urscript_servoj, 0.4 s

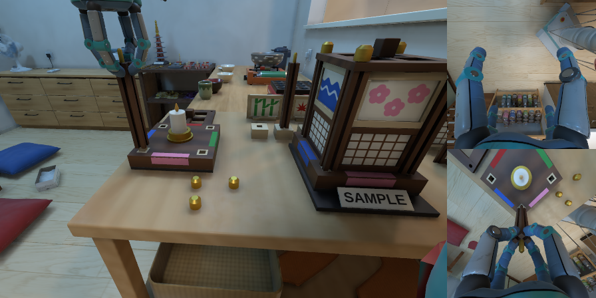R joints 90 46 -71 89 95 -93 -74, 502 -159 182, 0 -1 -100, -71 71 -1, 11, tips 0 -12 122, 12 0 121, 0 12 122, -12 0 122. L joints 113 99 -83 118 -60 102 -46, 336 382 332, 0 0 -100, 0 -100 0, 126, tips 0 73 123, 73 0 123, 0 -73 123, -73 0 123. Torso joints 392. Base. Head -41 30. Camera 145 -59 228, 66 -57 -50, -65 -76 0
servoj([1.5626, 0.8067, -1.2363, 1.5510, 1.6642, -1.6240, -1.2891]) # right
rq_move(233) # right
set_thumb([0.000, -0.012, 0.122]) # right
set_index([0.012, 0.000, 0.121]) # right
set_middle([0.000, 0.012, 0.122]) # right
set_ring([-0.012, 0.000, 0.122]) # right
servoj([1.9797, 1.7345, -1.4415, 2.0525, -1.0462, 1.7780, -0.8045]) # left
rq_move(0) # left
set_thumb([0.000, 0.073, 0.123]) # left
set_index([0.073, 0.000, 0.123]) # left
set_middle([0.000, -0.073, 0.123]) # left
set_ring([-0.073, 0.000, 0.123]) # left
set_torso([0.392])
set_base([0.000, 0.000, 0.0000])
set_head([-0.7109, 0.5221])

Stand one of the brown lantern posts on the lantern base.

servoj([1.5383, 0.8007, -1.2482, 1.5541, 1.6467, -1.6052, -1.2891]) # right
rq_move(255) # right
set_thumb([0.000, 0.021, 0.092]) # right
set_index([-0.029, 0.000, 0.077]) # right
set_middle([0.000, -0.031, 0.074]) # right
set_ring([0.029, 0.000, 0.076]) # right
servoj([1.9798, 1.7318, -1.4416, 2.0495, -1.0463, 1.7789, -0.8048]) # left
